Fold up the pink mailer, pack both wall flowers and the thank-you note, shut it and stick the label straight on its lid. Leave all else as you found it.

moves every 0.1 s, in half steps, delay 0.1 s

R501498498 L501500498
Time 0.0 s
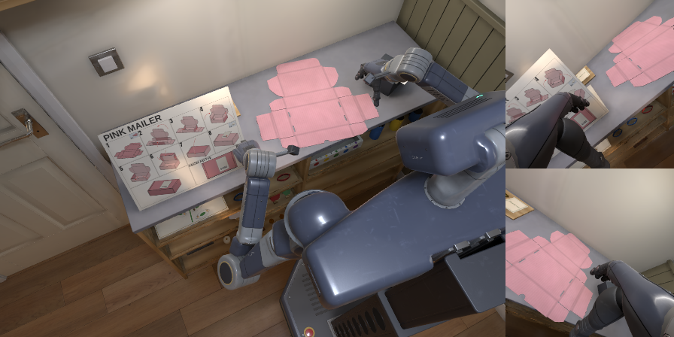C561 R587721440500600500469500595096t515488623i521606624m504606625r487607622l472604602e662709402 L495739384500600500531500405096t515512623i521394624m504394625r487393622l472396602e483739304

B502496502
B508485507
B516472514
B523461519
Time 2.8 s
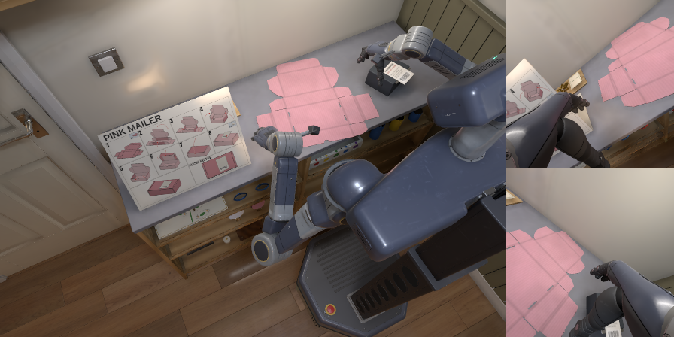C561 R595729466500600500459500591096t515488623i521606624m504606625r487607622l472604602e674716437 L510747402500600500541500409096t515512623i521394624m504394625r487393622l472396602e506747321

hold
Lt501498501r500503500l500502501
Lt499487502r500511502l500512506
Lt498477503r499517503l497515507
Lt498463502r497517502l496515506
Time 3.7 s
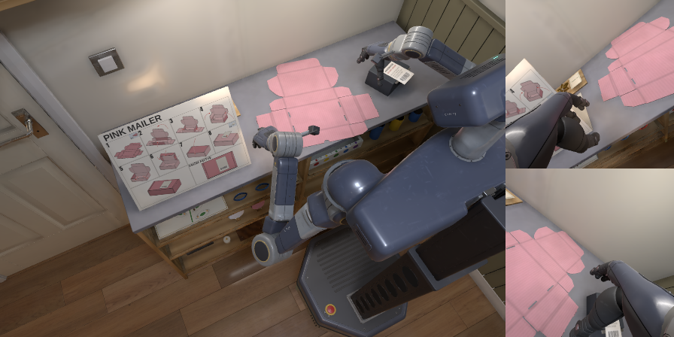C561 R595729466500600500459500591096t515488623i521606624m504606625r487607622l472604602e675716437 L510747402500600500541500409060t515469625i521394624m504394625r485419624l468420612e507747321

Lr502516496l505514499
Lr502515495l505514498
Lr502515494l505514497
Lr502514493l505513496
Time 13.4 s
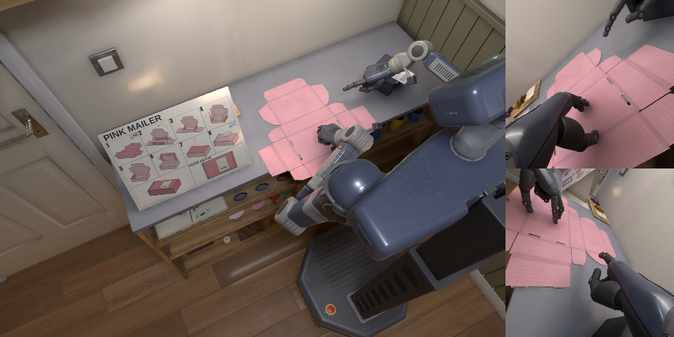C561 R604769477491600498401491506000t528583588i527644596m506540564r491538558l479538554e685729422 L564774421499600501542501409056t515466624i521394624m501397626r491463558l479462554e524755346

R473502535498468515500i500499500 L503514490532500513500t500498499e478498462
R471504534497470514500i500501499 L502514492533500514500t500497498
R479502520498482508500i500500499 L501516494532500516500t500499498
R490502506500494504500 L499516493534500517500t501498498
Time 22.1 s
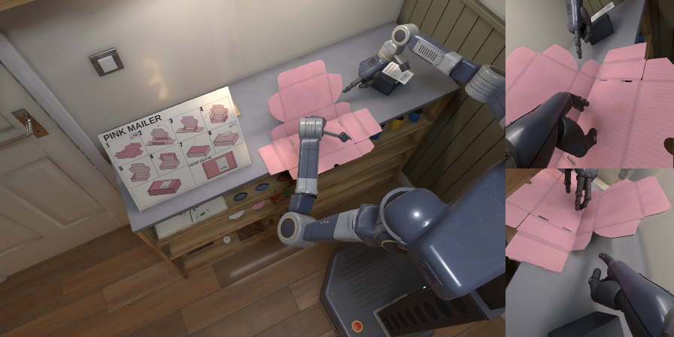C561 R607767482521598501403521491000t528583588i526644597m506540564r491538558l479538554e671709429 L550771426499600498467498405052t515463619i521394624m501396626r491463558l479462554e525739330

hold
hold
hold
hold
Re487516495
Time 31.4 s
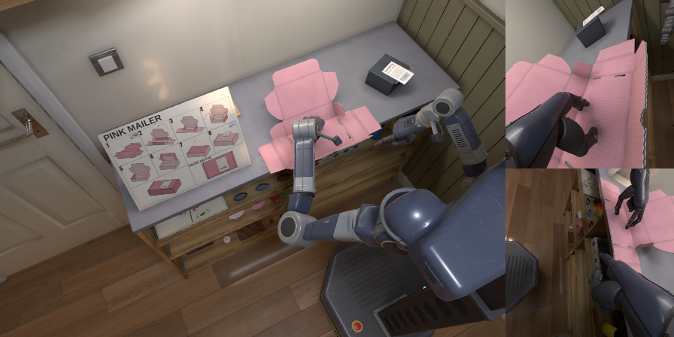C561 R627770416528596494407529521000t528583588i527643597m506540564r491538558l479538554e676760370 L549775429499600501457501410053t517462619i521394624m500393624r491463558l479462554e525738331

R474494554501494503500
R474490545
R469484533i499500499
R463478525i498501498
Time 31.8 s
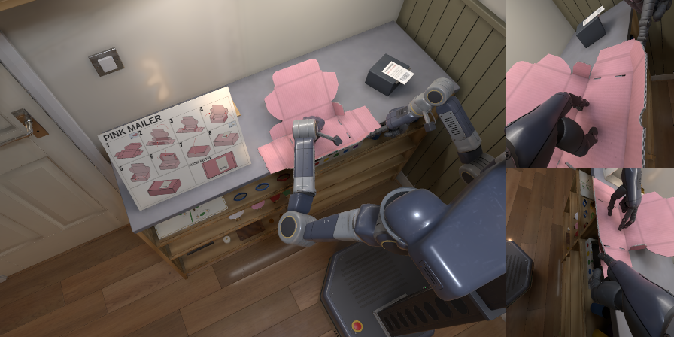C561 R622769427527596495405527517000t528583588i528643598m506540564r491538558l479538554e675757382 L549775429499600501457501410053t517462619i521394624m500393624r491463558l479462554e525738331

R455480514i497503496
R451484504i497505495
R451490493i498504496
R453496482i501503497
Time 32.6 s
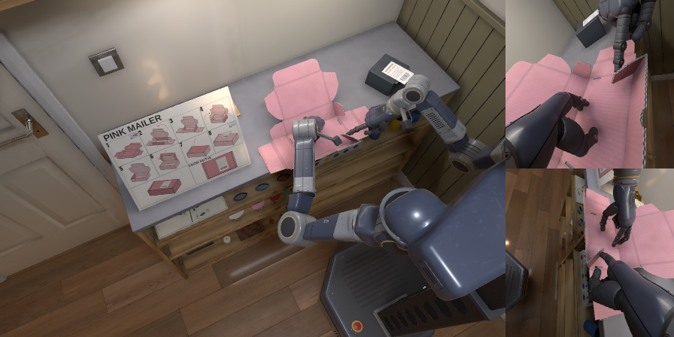C561 R604766426527596495405527518000t528583588i526645594m506540564r491538558l479538554e668753392 L549775429499600501457501410053t517462619i521394624m500393624r491463558l479462554e525738331

R495514472i503497504
R503502495499498502500i498496505
R516490528501498505500i493496506
R535484555501500510500i490497504
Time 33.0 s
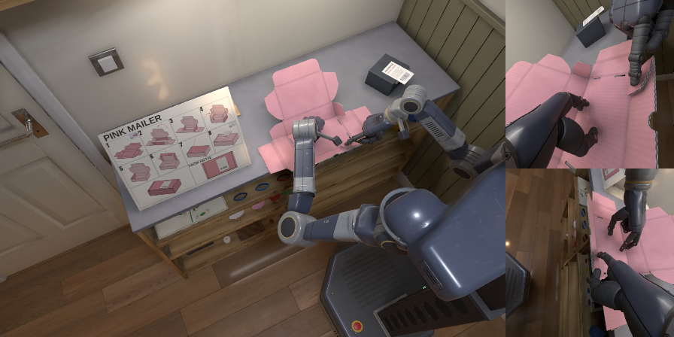C561 R601769419526596495405527518000t528583588i531642598m506540564r491538558l479538554e668754388 L549775428499600501457501410053t517462619i521394624m500393624r491463558l479462554e525738331

R560488557501500510500i492501500
R578498545500500507500i500503496
R588508527i504504495
R592514513501500503500
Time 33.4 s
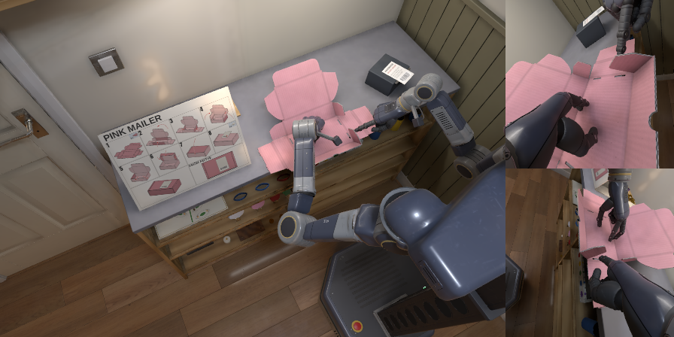C561 R613767430519598496404520518000t528583588i522641600m506540564r491538558l479538554e673755387 L549775429499600501457501410053t517462619i521394624m500393624r491463558l479462554e525739331

R584526506503500511500
R571536504503500523500i501500500
R552542502505500531500i501500500
R536544502506500533500
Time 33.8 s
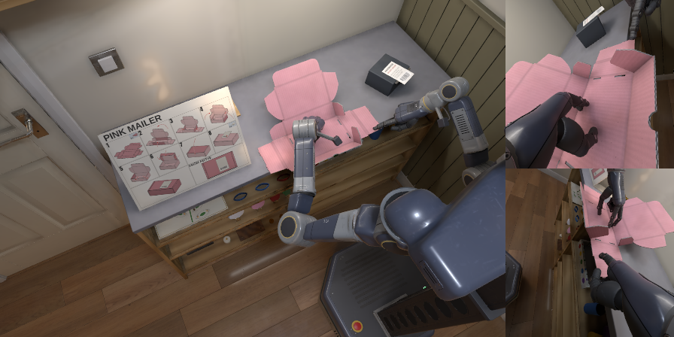C561 R631772433510599498402510518000t528583588i526643597m506540564r491538558l479538554e677759374 L549775429499600501457501410053t517462619i521394624m500393624r491463558l479462554e525739331

R524544502506498533500
R520546502508500534500
R517552503508500534500
R512558502505500531500
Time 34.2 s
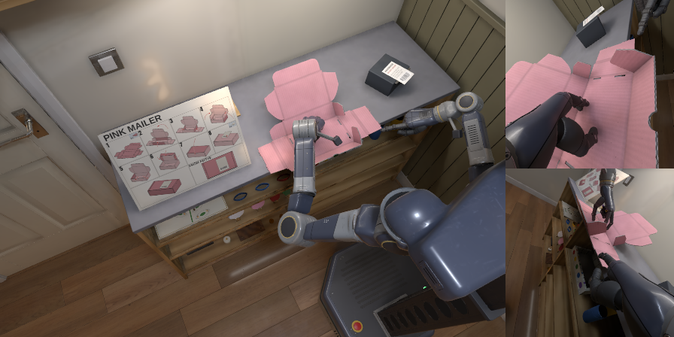C561 R636782433484599503403483518000t528583588i527643597m506540564r491538558l479538554e675761360 L549775429499600501457501410053t517462619i521394624m500393624r491463558l479462554e525738331

R500560504504500521500
R488552509503500511500
R476526518
R470498524500500500500
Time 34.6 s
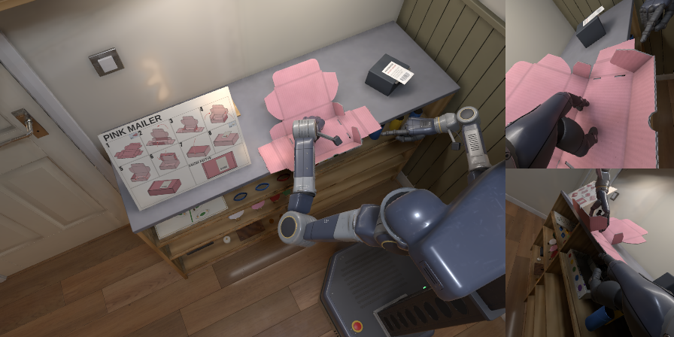C561 R635795435467594506407467517000t528583588i527643597m506540564r491538558l479538554e673761356 L549775429499600501457501410053t517462619i521394624m500393624r491463558l479462554e525738331

R477468517499500497500
R486446508500498496500
R489436503500498496500
R486436501499498495500i498501499
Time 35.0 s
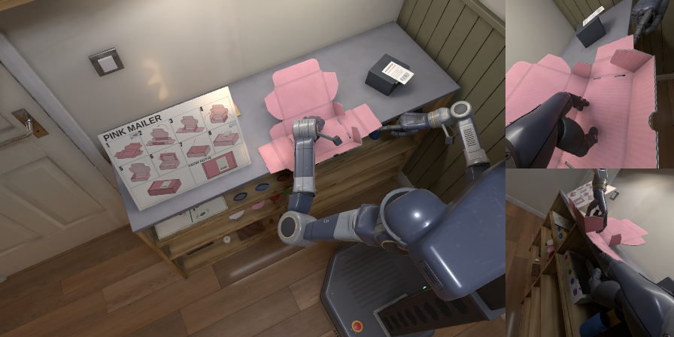C561 R630789439469595506407468516000t528583588i528643597m506540564r491538558l479538554e675761361 L549775429499600501457501410053t517462619i521394624m500393624r491463558l479462554e525738331

R479438497498498492500i497502498
R472440496498496492500i496503497
R468446491498496492500i497504496e513496533
R463450488498496492500i499503495
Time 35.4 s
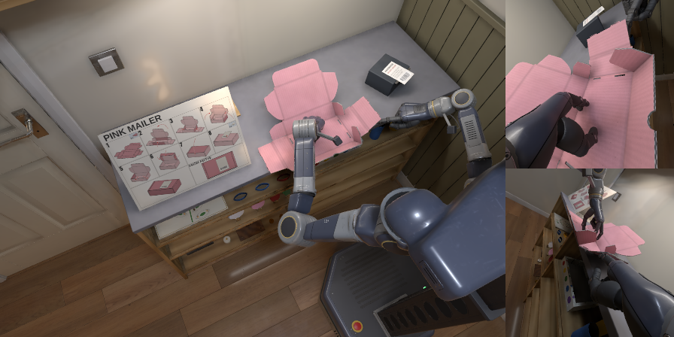C561 R626776438474596504405474514000t528583588i525643597m506540564r491538558l479538554e676760366 L549775429499600501457501410053t517462619i521394624m500393624r491463558l479462554e525738331

R459458483498496492500i503504494
R454464480500496493500i506504494
R449474480500496493500i509504494
R447482479500496493500i510504494
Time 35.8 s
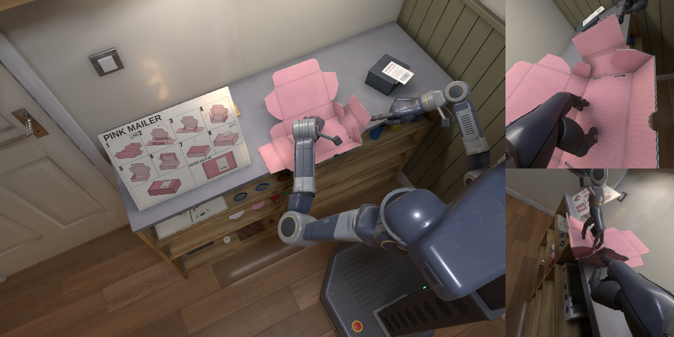C561 R617766435480598502403480512000t528583588i525645596m506540564r491538558l479538554e678759373 L549775429499600501457501410053t517462619i521394624m500393624r491463558l479462554e525739331

R446492478500496493500i508504494
R448500477500496491500i503504494
R450510478500496491500i496504494
R454514480500496493500i490503495
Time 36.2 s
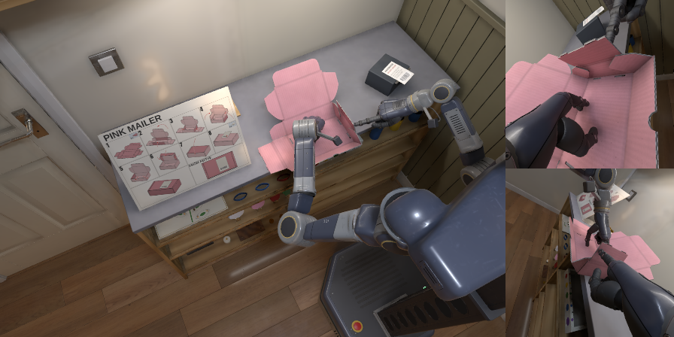C561 R607764431486599501401486509000t528583588i534648590m506540564r491538558l479538554e676758379 L549775429499600501457501410053t517462619i521394624m500393624r491463558l479462554e525739331

R472510489i487500500
R497502498i487494507
R529486505501500503500i491489513
R556470511501502503500i499489514
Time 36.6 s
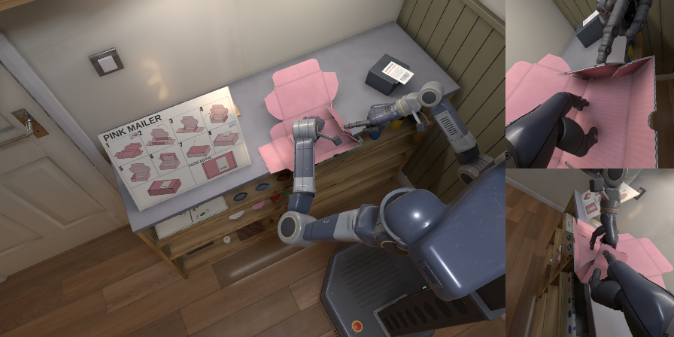C561 R600766428490599501401490507000t528583588i521650587m506540564r491538558l479538554e675757381 L549775429499600501457501410053t517462619i521394624m500393624r491463558l479462554e525739331

R568464514500506500500i510490511
R570464515499510497500i511493508
R571464517500516493500i512498503
R564468516499520490500i507502498 L504508493
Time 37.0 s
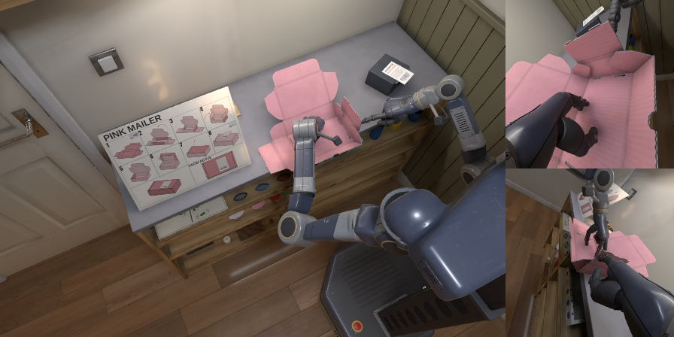C561 R613759431489599501401489512000t528583588i525637603m506540564r491538558l479538554e677758380 L549775429499600501457501410053t517462619i521394624m500393624r491463558l479462554e525739331

R541480509498514492500i501507494 L496486491492498502500
Ri497506494 L485462487492492502500
L458452481492482502500
Ri498502497 L437460473490472501500m500501500e476478489
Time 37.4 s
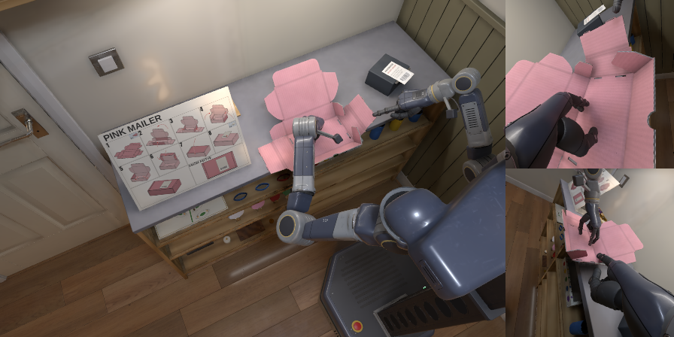C561 R622755434494600501403494521000t528583588i530641600m506540564r491538558l479538554e678757382 L548773427499600498458498409051t517462619i521394624m501396626r491463558l479462554e524737331

Ri499504495 L427468470489466503500e477478484
L433474473491468504500e481482485
Ri500504495 L459482483495482501500
Ri500501498
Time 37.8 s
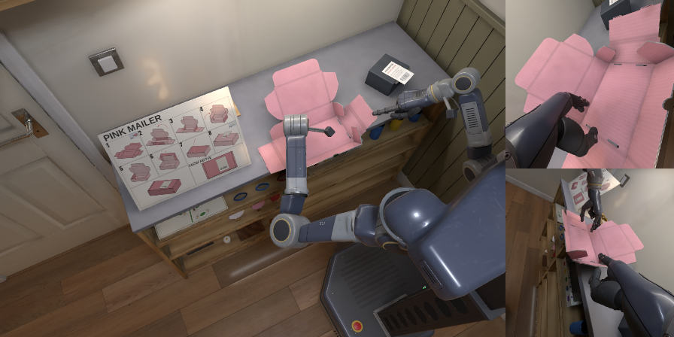C561 R622755433494600501402494521000t528583588i527643598m506540564r491538558l479538554e678757382 L535765422498600491479491403050t518462619i521394624m502398626r491463558l479462554e519733327

hold
Ri500499501 L503500499
R506498501i500498502 L498500496501498503500
R535498515 L477504484504488509500
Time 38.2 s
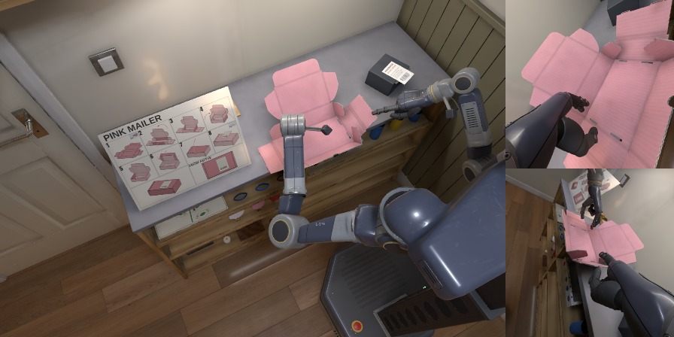C561 R622755434494600501402494521000t528583588i527645595m506540564r491538558l479538554e678757382 L531763421499599490484490402050t518462619i521394624m502398626r491463558l479462554e519733327

R567500531501498503500 L456508472506478517500
R581500539501496503500 L445510467506474522500
R578498537500496500500e529488521 L445510467505474524500
R549498523500496500500 L444510468503474523500
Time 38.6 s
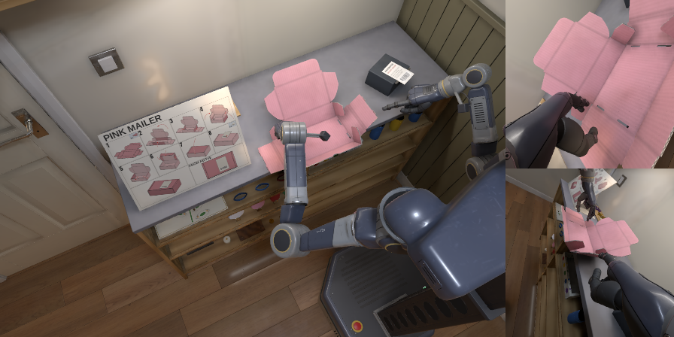C561 R634755440493600502402493520000t528583588i527643597m506540564r491538558l479538554e681756383 L522765416489599492498492400050t518462619i521394624m502398626r491463558l479462554e520736320

L444512468501474522500
L444512468500472523500e505506480
L447514472499474522500
L454522476498478520500
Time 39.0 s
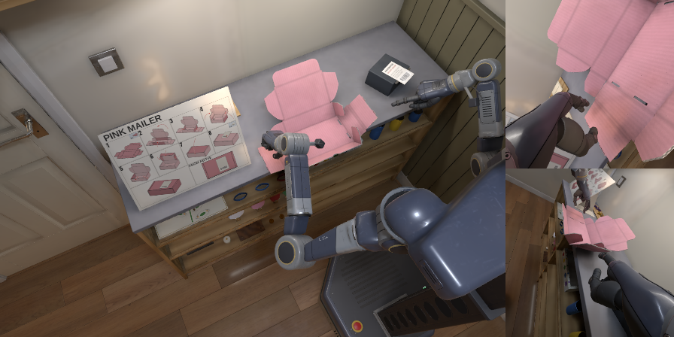C561 R640755443492600501402492518000t528583588i527643597m506540564r491538558l479538554e684755385 L511767410476597491517495402050t518462619i521394624m502398626r491463558l479462554e522739314

R503500499 L464536482498484515500
L481538489500492509500
L498532496
L520518505500498500500
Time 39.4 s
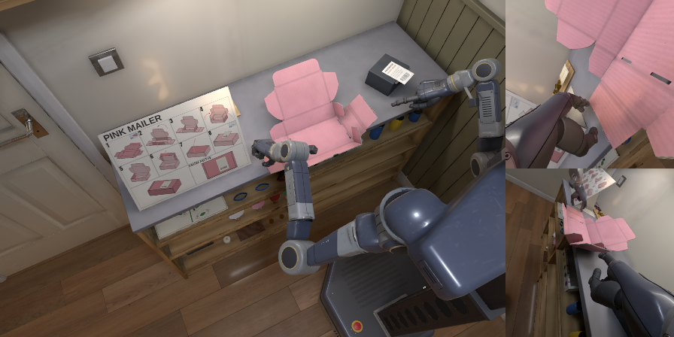C561 R640755443493600501402493518000t528583588i527643597m506540564r491538558l479538554e684755385 L501774405465593486532497405050t518462619i521394624m502398626r491463558l479462554e525741311

L538508510i501502501
L549504514i504503501
L552504514498500499500i507505502
L552504514i509506502e502502524
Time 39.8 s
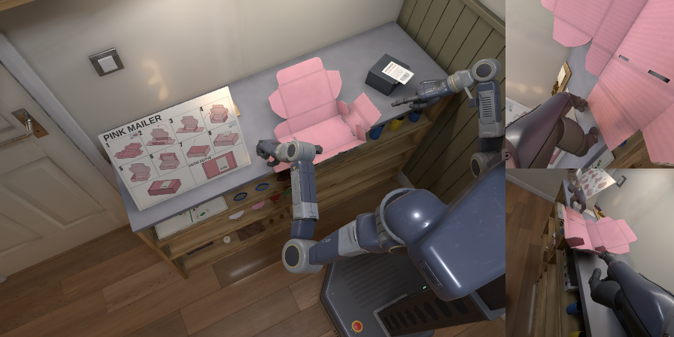C561 R640755443493600501402493518000t528583588i527643597m506540564r491538558l479538554e684755385 L507776407465592486534499406051t518462619i518393623m502398626r491463558l479462554e528744313

L552506514497500498500i509507503e500498528
L551506515497500498500i508508503
L549508514497500498500
L534508508i505508503
